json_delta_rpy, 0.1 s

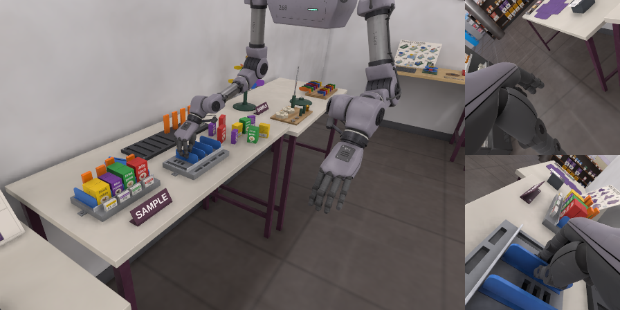R 404 -256 53, 8 2 -100, 99 14 8, 0, tips 14 41 124, 21 53 126, 5 53 125, -12 43 56, -28 41 51. L 488 386 220, 0 0 -100, -100 0 0, 96, tips 15 12 123, 26 -105 124, 5 -106 125, -16 -106 122, -40 -102 103. Base. Camera 1129 608 660, -67 -57 -47, -66 75 4

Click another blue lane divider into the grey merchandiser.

{"right": {"position": {"x": -3.5, "y": 0.3, "z": -4.5}}}
